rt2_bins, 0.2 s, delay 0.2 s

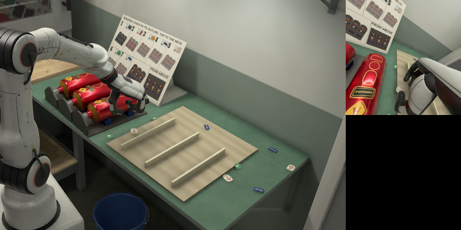R 525 196 81, -1 1 -100, 96 -29 -1, 21, tips 24 37 154, 24 96 156, 9 62 105, -14 57 94, -30 55 84. Base. Camera -172 -921 949, 53 65 -55, 80 -60 7

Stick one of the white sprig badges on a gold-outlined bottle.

0 129 125 119 128 128 128 216 128 128 128 128 128 128 128 128 128 128 128 128 128 128 128 128 128 128
